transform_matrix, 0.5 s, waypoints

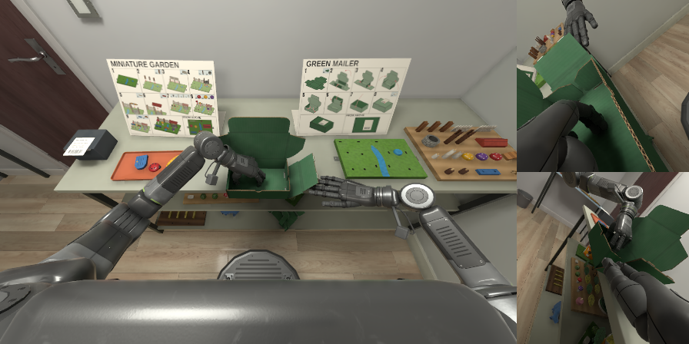R 311 -258 817, 12 30 -94, 34 88 33, 29, tips 56 104 74, 27 144 97, 5 151 105, -18 145 98, -40 123 85. L 397 37 817, 1 0 -100, 1 100 0, 61, tips 15 -9 125, 23 -84 126, 6 -86 125, -10 -41 66, -21 -39 60. Base. Head 0 55. Camera 74 -2 1382, 55 0 -84, 0 -100 0
right matrix: -0.931 0.343 0.123 0.311 0.364 0.880 0.304 -0.258 -0.004 0.328 -0.945 0.817; gripper: 0.029; thumb: 0.056 0.104 0.074; index: 0.027 0.144 0.097; middle: 0.005 0.151 0.105; ring: -0.018 0.145 0.098; little: -0.040 0.123 0.085
left matrix: -1.000 0.010 0.012 0.397 0.010 1.000 -0.003 0.037 -0.013 -0.002 -1.000 0.817; gripper: 0.061; thumb: 0.015 -0.009 0.125; index: 0.023 -0.084 0.126; middle: 0.006 -0.086 0.125; ring: -0.010 -0.041 0.066; little: -0.021 -0.039 0.060
base: 0.000 0.000 0.000
head: -0.001 0.960

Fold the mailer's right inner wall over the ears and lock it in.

right matrix: -0.999 0.044 0.013 0.366 0.046 0.968 0.249 -0.221 -0.001 0.249 -0.969 0.854; gripper: 0.030; thumb: 0.056 0.104 0.075; index: 0.027 0.143 0.097; middle: 0.004 0.157 0.097; little: -0.039 0.123 0.086
left matrix: -1.000 0.010 0.001 0.395 0.010 1.000 0.028 0.040 -0.001 0.028 -1.000 0.804; gripper: 0.069; thumb: 0.015 -0.006 0.125; index: 0.024 -0.088 0.126; middle: 0.006 -0.090 0.127; ring: -0.010 -0.041 0.065
